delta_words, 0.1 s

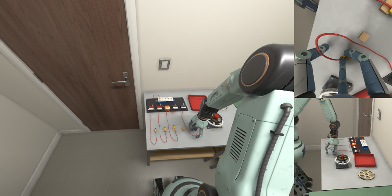R 334 664 303, 0 100 -9, -5 9 99, 33, tips 0 -49 147, 11 5 147, -11 5 147. Base. Camera 688, 0 74 68, 100 0 0

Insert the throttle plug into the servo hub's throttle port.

R right 0 tipaway 5 close 15t500500500i489500495m511499495 B500500500
